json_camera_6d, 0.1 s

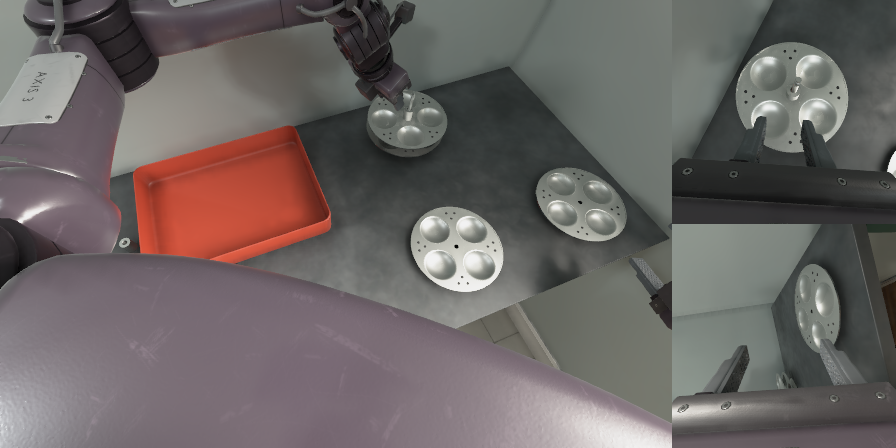R 541 41 505, 7 -71 70, -2 70 71, 80. L 116 -268 640, 38 8 92, 65 69 -33, 39. Base. Camera 1366, 0 -44 -90
{"right": {"position": [0.541, 0.041, 0.505], "rotation": [0.997, 0.068, -0.038, -0.021, 0.702, 0.712], "gripper": 0.080}, "left": {"position": [0.116, -0.268, 0.640], "rotation": [0.662, -0.720, -0.208, 0.645, 0.688, -0.331], "gripper": 0.039}, "base": [0.000, 0.000, 0.000]}

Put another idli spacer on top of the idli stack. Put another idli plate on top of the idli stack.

{"right": {"position": [0.540, 0.040, 0.505], "rotation": [0.997, 0.068, -0.039, -0.020, 0.702, 0.712], "gripper": 0.080}, "left": {"position": [0.060, -0.249, 0.631], "rotation": [0.676, -0.705, -0.212, 0.625, 0.702, -0.342], "gripper": 0.044}, "base": [0.000, 0.000, 0.000]}
